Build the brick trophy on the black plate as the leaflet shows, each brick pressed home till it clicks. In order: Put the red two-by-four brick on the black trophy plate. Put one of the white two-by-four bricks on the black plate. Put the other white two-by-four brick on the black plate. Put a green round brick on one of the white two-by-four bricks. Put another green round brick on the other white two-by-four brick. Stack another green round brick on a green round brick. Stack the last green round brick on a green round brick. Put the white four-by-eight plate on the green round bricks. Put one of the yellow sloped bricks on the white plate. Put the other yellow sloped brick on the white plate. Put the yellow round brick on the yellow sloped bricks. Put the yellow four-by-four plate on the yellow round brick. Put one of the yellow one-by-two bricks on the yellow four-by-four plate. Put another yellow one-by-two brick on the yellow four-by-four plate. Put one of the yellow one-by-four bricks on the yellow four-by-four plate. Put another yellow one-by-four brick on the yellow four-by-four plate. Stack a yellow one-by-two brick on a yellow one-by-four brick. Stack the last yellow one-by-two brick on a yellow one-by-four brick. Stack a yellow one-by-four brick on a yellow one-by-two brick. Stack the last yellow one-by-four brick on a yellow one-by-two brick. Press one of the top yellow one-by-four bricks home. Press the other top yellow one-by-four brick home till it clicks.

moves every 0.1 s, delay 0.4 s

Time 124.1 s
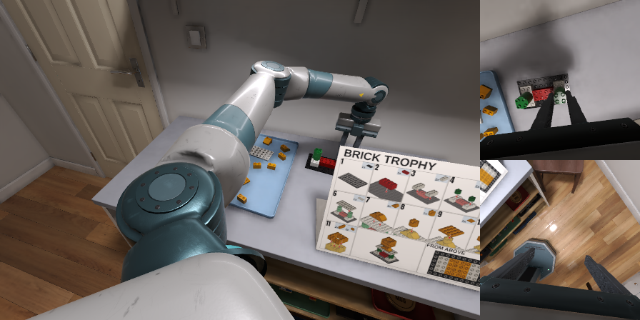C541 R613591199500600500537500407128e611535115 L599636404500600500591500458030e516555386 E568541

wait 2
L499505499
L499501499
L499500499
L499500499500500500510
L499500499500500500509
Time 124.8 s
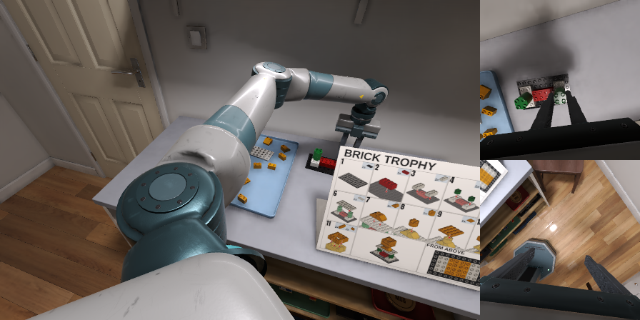C541 R613591199500600500537500407128e611536116 L600636405500600500591500458030e518556386 E568541

hold
hold
L498496499
L499489499
L498480500500499500500
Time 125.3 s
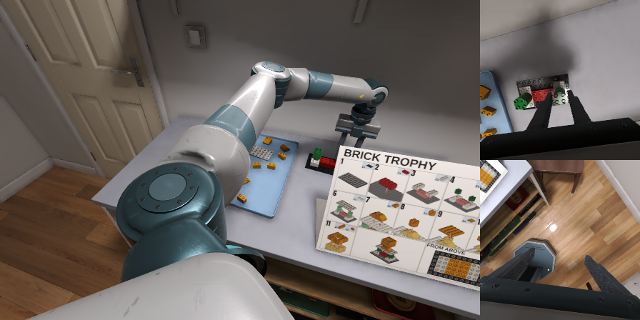C541 R613591199500600500537500407128e610535115 L599637404500600500591500458039e516555386 E568541

L492474502500492500500
L483474504500485500500
L469480508500479500500
L458487512500477500500
L449495516500476500500
L445500517500476500539
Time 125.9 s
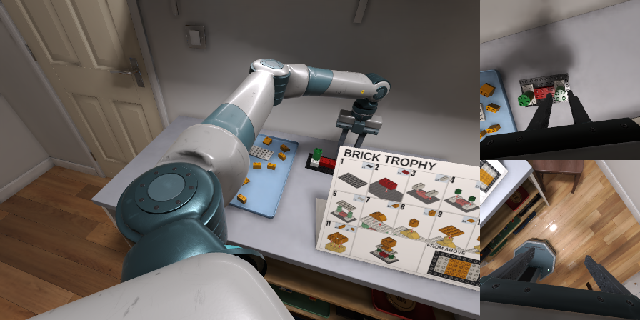C541 R613591199500600500537500407128e610535115 L598632404500600500592500461039e515553386 E568541

L444502517499476500500
L444503516499476500500
L444504517500476500500
L443504517500476501500
L443504516500477501500
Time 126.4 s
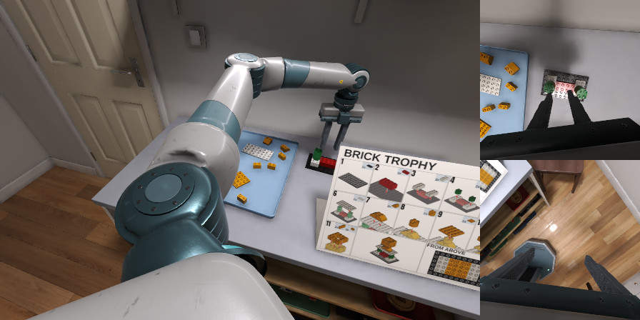C541 R613591199500600500537500407128e611535115 L582627410500600500600500493040e498551391 E568541

L443504516500477500500
L444504516500476500500
L444504517500476500500
L444504517500476500500
L444506516500477501500
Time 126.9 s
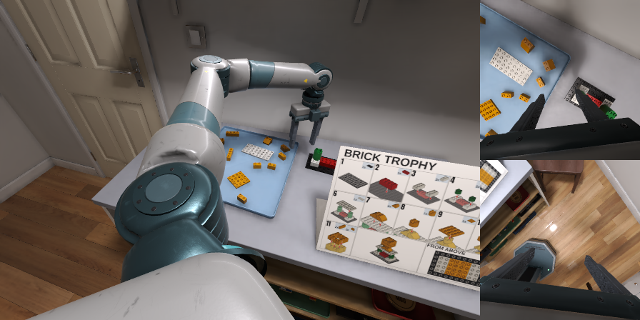C541 R613591199500600500537500407128e611535115 L555629419500600500595500531078e472554392 E568541

L447509515500476501500
L452512514500476500500
L463515511500476500500
L473517507500477500500
L485516503500482500500
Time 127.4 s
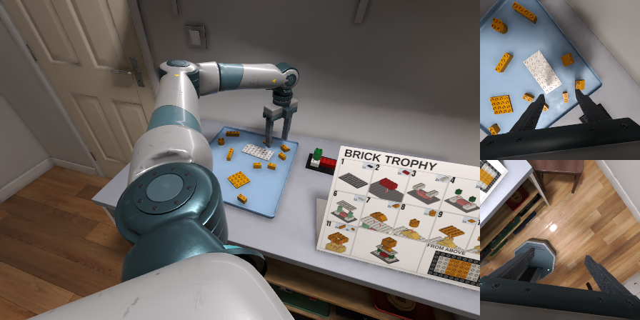C541 R613591199500600500537500407128e611535115 L534631426500600500580500560078e457555390 E568541

L493512501500487500500
L498506499
hold
L500499499
hold
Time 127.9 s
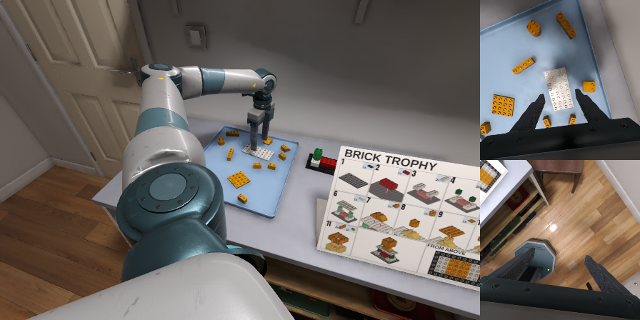C541 R613591199500600500537500407128e611536115 L519639431500600500554500584078e447556387 E568541

hold
L500503498
L499507498
L499514498
L499518499
L499517499
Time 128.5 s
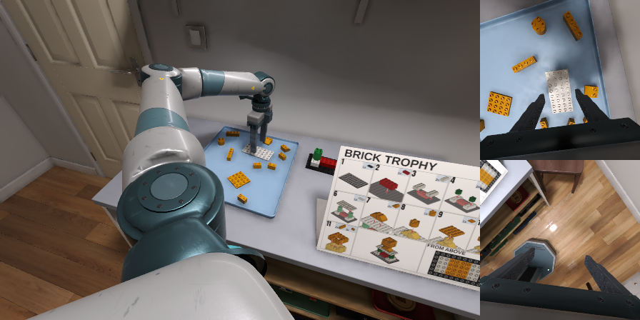C541 R613591199500600500537500407128e611535115 L519640431500600500551500586078e447556388 E568541

L500513499
L499507499
hold
hold
L500498499500499500460
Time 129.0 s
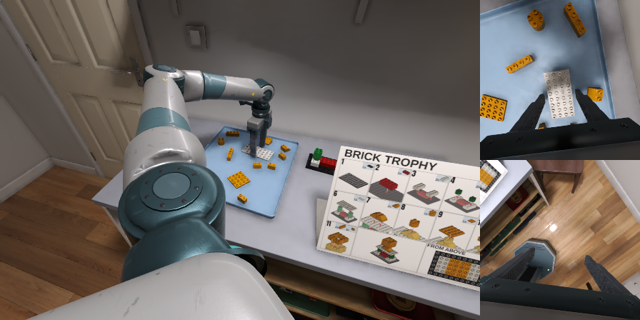C541 R613591199500600500537500407128e611535115 L519647430500600500551500586078e448557388 E568541

L500498499500499500460
L500498499500500500460
L499498499500500500490
L499498499500500500490
L499499499500500500490
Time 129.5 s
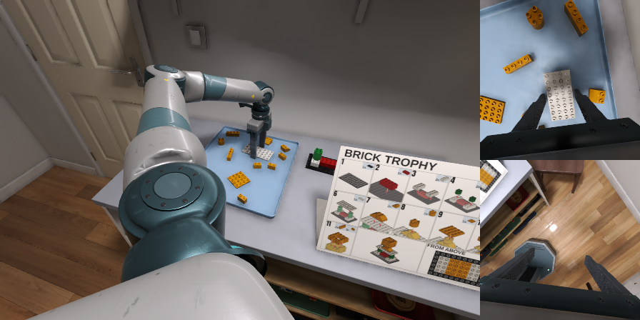C541 R613591199500600500537500407128e611535115 L519648430500600500550500587063e449557388 E568541

L500499499
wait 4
L501488498
L504478497501499500500
L517468494
L532464489500498500500
Re500500501 L549467484500498500500e535493509
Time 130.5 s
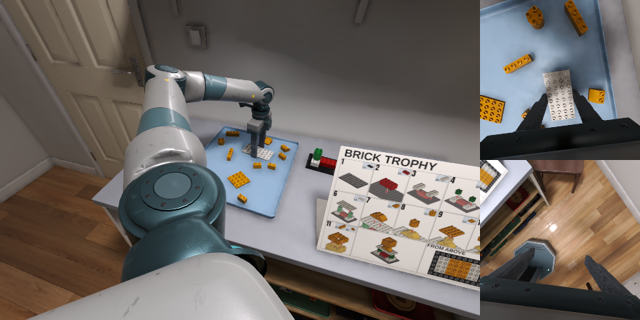C541 R613591199500600500537500407128e611536115 L519648431500600500550500586063e449557388 E568541

L559472481500498500500
L565477480500498500500
L568479479500498500500
L567482479500498500500
L567483478500498500500
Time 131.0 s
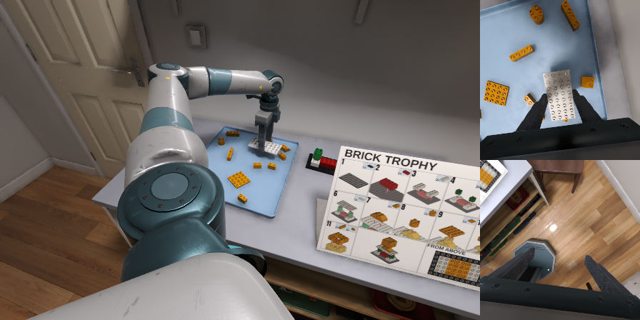C541 R613591199500600500537500407128e611535115 L530636427500600500548500588063e456555390 E568541

L566483478500498499500
L566484479500497499500
L565488479
L562494480501498500500
L551504483501498500500
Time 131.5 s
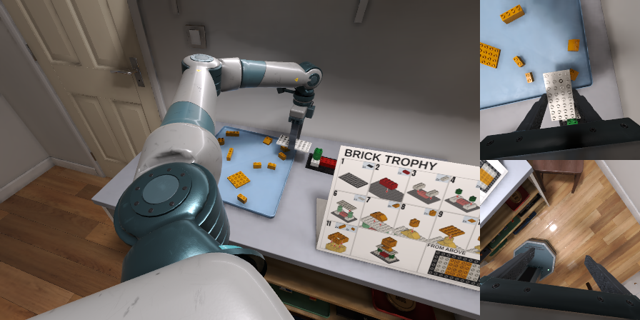C541 R613590199500600500537500407128e611535115 L559628418500600500546501589063e481551392 E568541

L536513488
L519517493500498499500
L508515497
L502508499
hold
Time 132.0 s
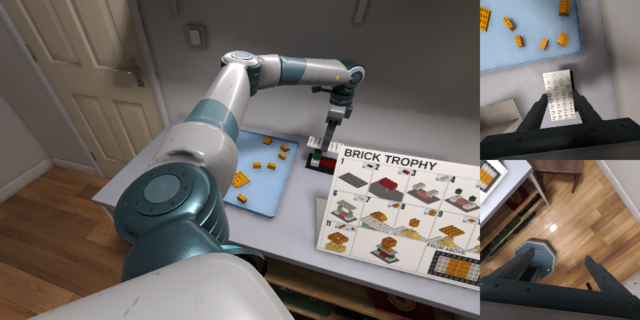C541 R613591199500600500537500407128e610535115 L584626410499600500543500590063e503551390 E568541

L499500499
hold
hold
hold
hold
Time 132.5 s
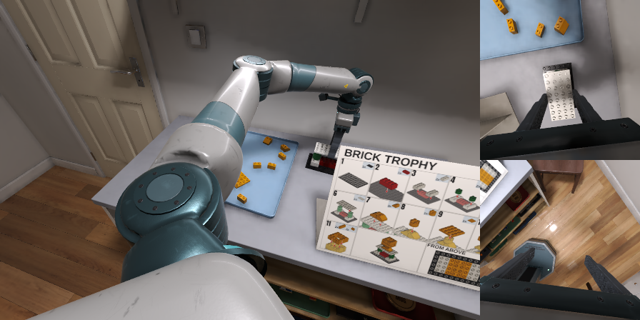C541 R613590199500600500537500407128e610535115 L588631409500600500541500591063e505553389 E568541

L499500499
L499501499
L499502499
L499503499
L499505499
L500506499
L500509499e507502499
L500513499e507503498
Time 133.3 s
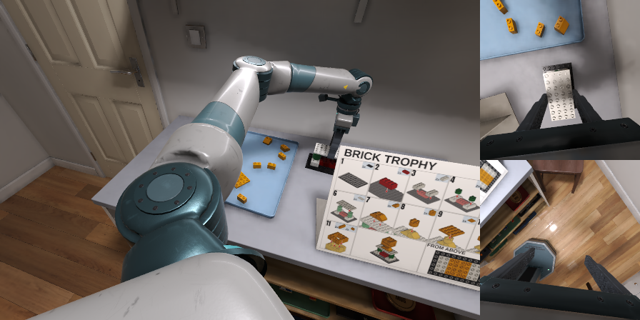C541 R613591199500600500537500407128e610535115 L588631409500600500541500591063e505553389 E568541

L499515499
L499516499
hold
hold
L499507500
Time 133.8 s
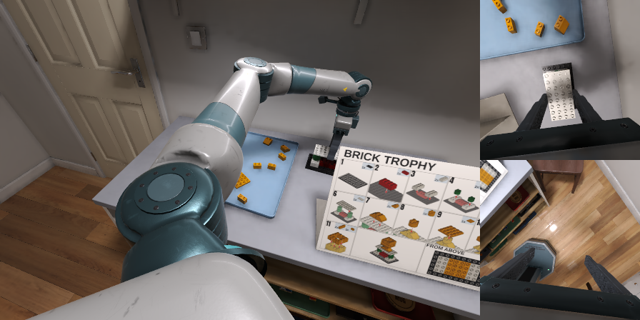C541 R613591199500600500537500407128e611536115 L589633410500600500541500591063e506554390 E568541

L499501500
L499500499
L500500499500500501510
L499500499500500500508
hold
hold
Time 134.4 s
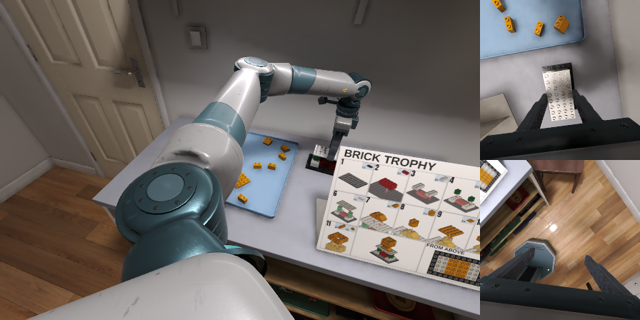C541 R614591199500600500537500407128e611536115 L589633410501600500541500591063e506553390 E568541

L499496499500499500500
L499489499500498500500
L498481500500496500500
L491476505500490500500
L482477511500484500500
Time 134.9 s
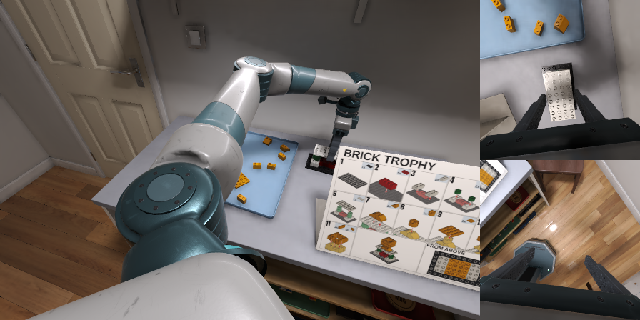C541 R613591199500600500537500407128e611535115 L588634409500600500541500591071e506553389 E568541

L469485520500479500500
L460493527500477500500
L452502531500476500500
L450507533500476500475
L450511533500477500500
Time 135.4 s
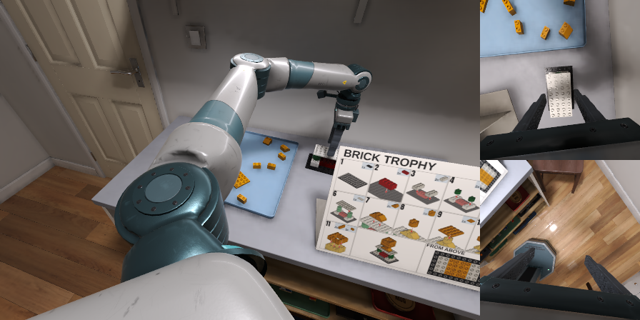C541 R613591199500600500537500407128e610535115 L586627411500600500532500595071e503551390 E568541

L451513532500477501500
L454516530500477501500
L458519527500477500500
Re501501502 L468522520501477500500e485505500
L478522513501477500500
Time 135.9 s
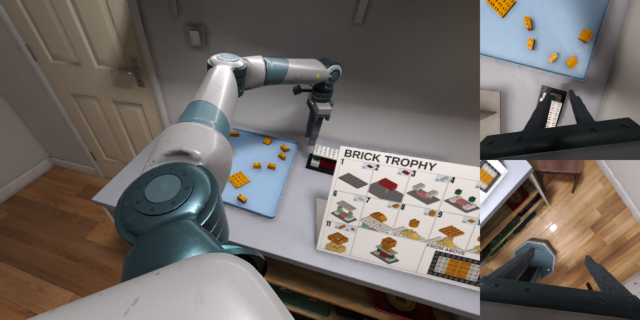C541 R613591199500600500537500407128e611535115 L565628425501600500494500600046e485553392 E568541

L489518506501482500500
L495513502500487500500
L498507500
hold
hold
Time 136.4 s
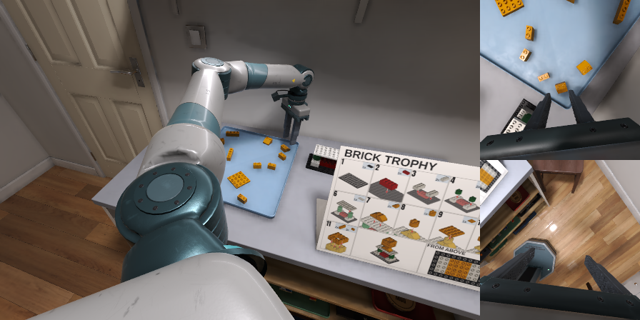C541 R613591199500600500537500407128e611535115 L551637435500600500461500592046e478555392 E568541

hold
L498502498
L498506497
L497512497
L498514497
L499513498
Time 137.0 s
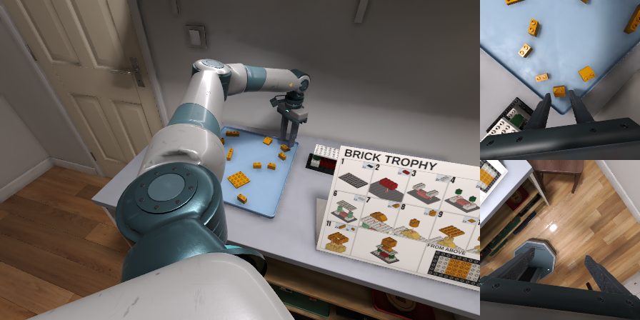C541 R613591199500600500537500407128e611535115 L550640436500600500453501588046e478556393 E568541

L500509499
hold
hold
hold
L500499498501500500460
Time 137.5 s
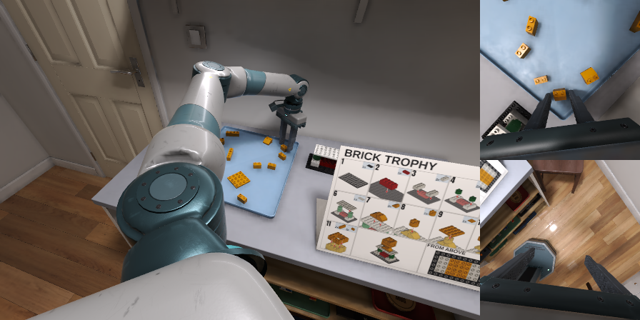C541 R613591199500600500537500407128e611535115 L550645435500600500453500589046e479557392 E568541

L500499499501500500460
L499499499500500500462
hold
hold
hold
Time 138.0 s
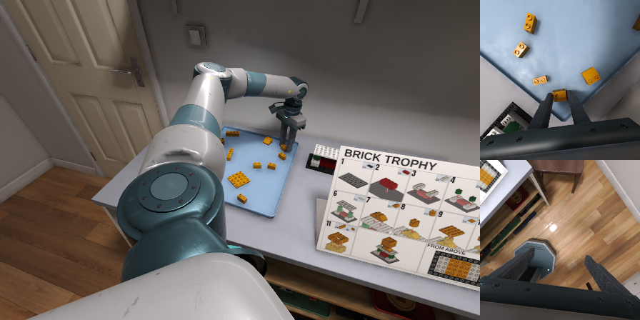C541 R613591199500600500537500407128e611535115 L550646435500600500453500589030e479557393 E568541

L500489498500503500500
L502479497500506500500
L510465492500513500500
L519459486500518500500
L532458478500522500500
L542462472500522500500
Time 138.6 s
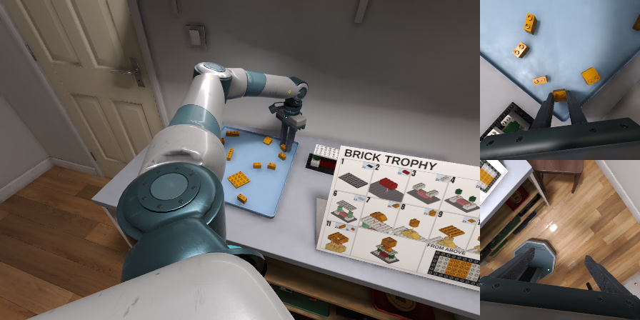C541 R613591199500600500537500407128e611535115 L550646435500600500454500589030e479557392 E568541

L549468467500523500500e536485498
L552472465500523500500
L554475464500523500500
L553478464500523500500
L551486465500523500500
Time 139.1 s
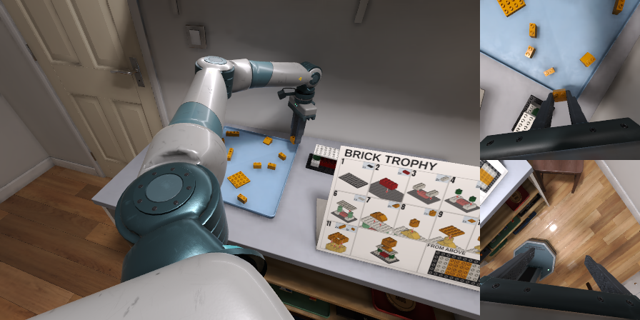C541 R613591199500600500537500407128e611535115 L561629428500600500481500598030e485552392 E568541

L547494468500523500500
L535507475500523500500
L523517483500522499500
L511519492500517499500
L504515497500511499500
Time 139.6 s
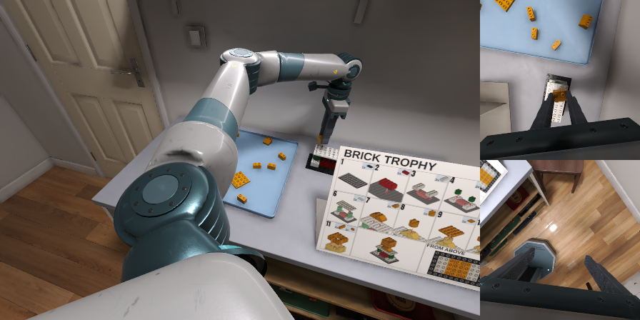C541 R613591199500600500537500407128e611535115 L584621413500600500515500599030e503548390 E568541

L500508499
hold
hold
hold
L500500499
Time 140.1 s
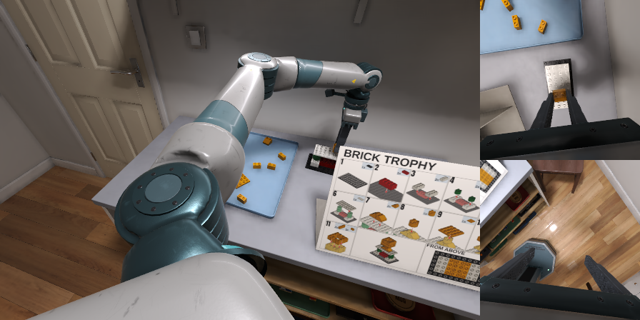C541 R613591199500600500537500407128e610535115 L592627407500600500540500591030e509551388 E568541

L500502499
L500503499500501500500
L500503499
L499504499
L499505499
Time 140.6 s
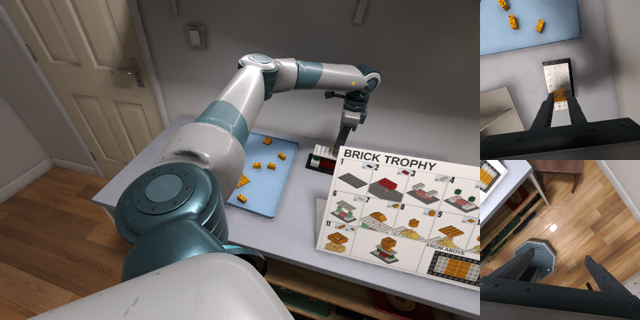C541 R613591199500600500537500407128e610535115 L592628407500600500541500591030e509551388 E568541

L499508499
L499511499
L499513499
hold
L499514499
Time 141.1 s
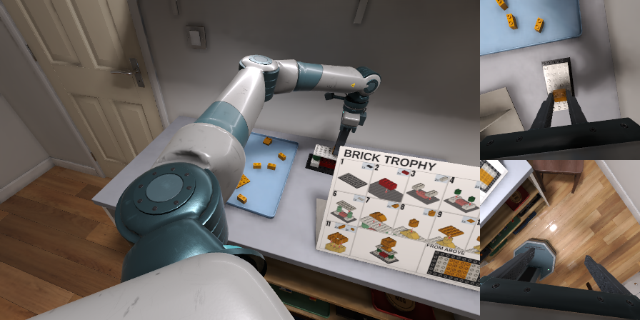C541 R613591199500600500537500407128e611535115 L592629408500600500542500591030e510552389 E568541

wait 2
L498506499
L498500499
L498496499
L499493499
L499491499
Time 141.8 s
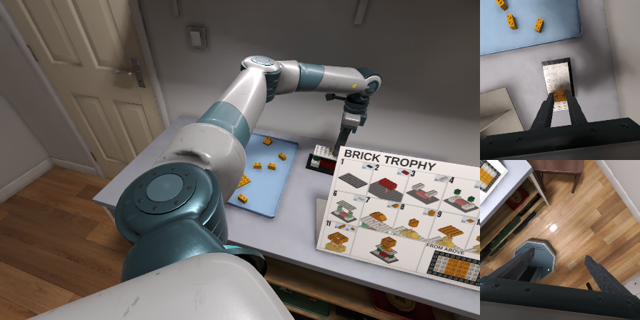C541 R614591199500600500537500407128e611536116 L593629408500600500542500591030e511552389 E568541

hold
L499497499
L499501499
hold
hold
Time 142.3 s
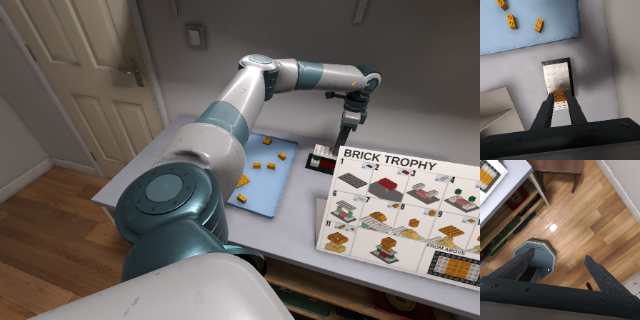C541 R613591199500600500537500407128e610535115 L592627407500600500542500591030e509551388 E568541

hold
hold
hold
L499500500
L499502500
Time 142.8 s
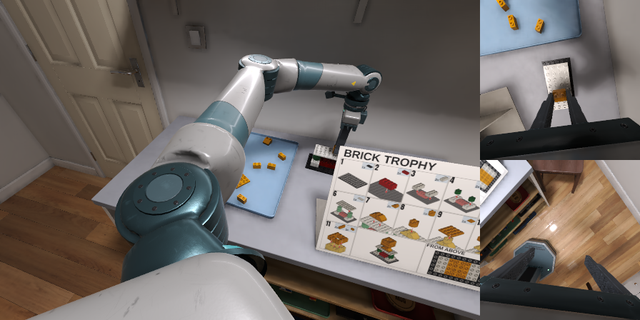C541 R613591199500600500537500407128e610535115 L592628407500600500542500591030e509552388 E568541

L499503499
L499504499
L499504499
L499506499
L499507499
L499510499
L499511499
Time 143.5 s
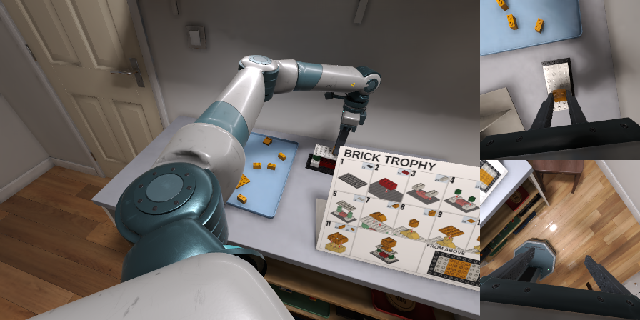C541 R613591199500600500537500407128e610535115 L592629407500600500542500591030e509552388 E568541

L499510499
hold
hold
L499505500
L499501500
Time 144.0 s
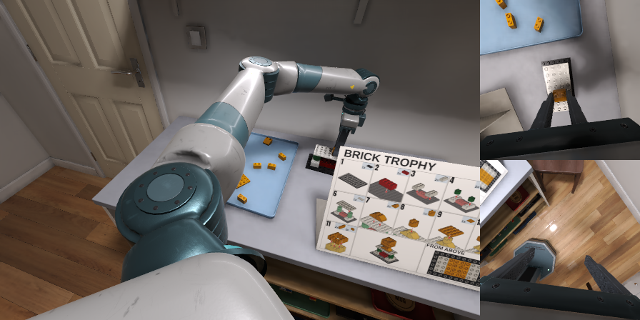C541 R613591199500600500537500407128e611535115 L592630408500600500542500591030e510553389 E568541

L499500500
L499500499500500500510
L499500499500500500509
hold
hold
L499496499
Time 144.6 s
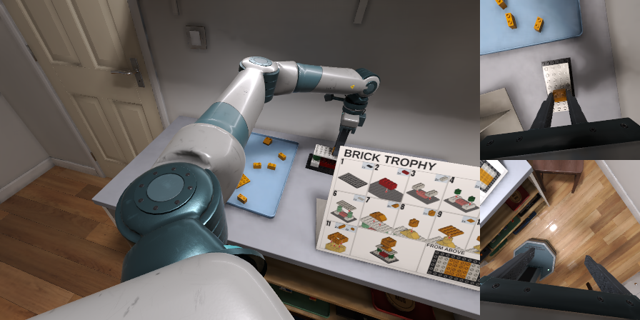C541 R613591199500600500537500407128e611535115 L592630408500600500542500591030e509553389 E568541

L499489499e504494499
L498481500500501500500e502489499
L495479502500507500500
L490482505500514500500
L484488509500520500500
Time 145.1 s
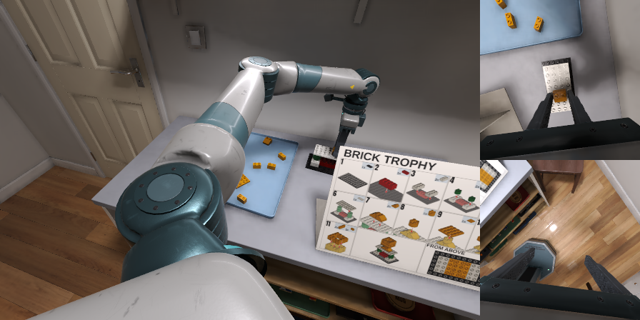C541 R613591199500600500537500407128e610535115 L592630407500600500542500591039e509553388 E568541

L479493513500522500500
L474497516500523500500
L470500519500523500507
L467503521500523500500
L465504522500523500500
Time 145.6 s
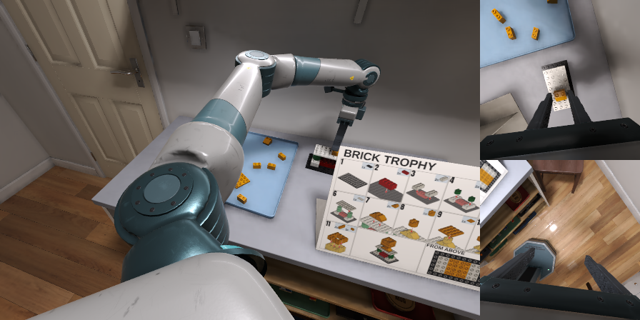C541 R613591199500600500537500407128e610535115 L588623410500600500556500583039e505549389 E568541

L465505521500523500500
L465505521500524500500
L466505521500524500500
L466505521501523500500
L466505521501523500500
